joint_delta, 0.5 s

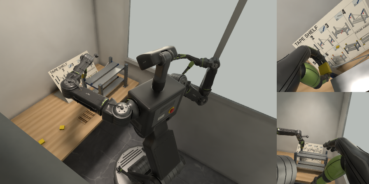R joints 155 139 -63 135 144 -95 27, 119 -319 1246, 40 65 -64, 81 6 58, 96, tips 15 -12 123, 21 106 124, 4 106 125, -13 107 122, -28 104 102. L joints 95 26 -94 76 61 -75 73, 641 141 1038, -1 -2 -100, -95 -30 1, 25, tips 15 -28 123, 24 -67 125, 7 -67 124, -10 -43 56, -22 -42 51. Torso joints 457. Base. Camera -366 529 1863, 51 -52 -69, -65 -75 8

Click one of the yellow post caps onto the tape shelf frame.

R500500500499500499500500t500500500i500500500 L505500504503505493496485t503472490i498514496m499513495r500500500l500500500 B500500500
